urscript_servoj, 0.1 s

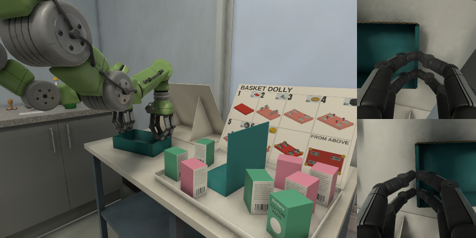R joints -27 23 17 65 131 132 51, 534 33 68, 0 0 -100, -30 95 0, 0, tips 18 -7 146, 18 5 146, -18 5 146, -18 -8 147. L joints 5 -11 45 76 125 141 48, 471 233 66, 0 0 -100, -30 95 0, 0, tips 19 5 146, 18 -5 146, -18 -4 145, -18 6 146. Torso joints 750. Base. Camera 51 -587 320, 66 72 -23, 73 -68 -1
servoj([-0.4703, 0.4098, 0.2944, 1.1258, 2.2917, 2.3121, 0.8845]) # right
rq_move(255) # right
set_thumb([0.018, -0.007, 0.146]) # right
set_index([0.018, 0.005, 0.146]) # right
set_middle([-0.018, 0.005, 0.146]) # right
set_ring([-0.018, -0.008, 0.147]) # right
servoj([0.0895, -0.1943, 0.7801, 1.3246, 2.1890, 2.4579, 0.8338]) # left
rq_move(255) # left
set_thumb([0.019, 0.005, 0.146]) # left
set_index([0.018, -0.005, 0.146]) # left
set_middle([-0.018, -0.004, 0.145]) # left
set_ring([-0.018, 0.006, 0.146]) # left
set_torso([0.750])
set_base([0.000, 0.000, 0.0000])

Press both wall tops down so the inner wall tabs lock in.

servoj([-0.4727, 0.4011, 0.3036, 1.1322, 2.2793, 2.3255, 0.8771]) # right
set_thumb([0.018, -0.005, 0.145]) # right
set_index([0.018, 0.001, 0.144]) # right
set_middle([-0.018, 0.000, 0.145]) # right
set_ring([-0.018, -0.003, 0.145]) # right
servoj([0.0884, -0.2044, 0.7946, 1.3271, 2.1742, 2.4739, 0.8225]) # left
set_thumb([0.019, -0.009, 0.140]) # left
set_index([0.018, 0.014, 0.137]) # left
set_middle([-0.018, 0.014, 0.137]) # left
set_ring([-0.018, -0.014, 0.136]) # left
set_base([0.000, 0.000, 0.0005])
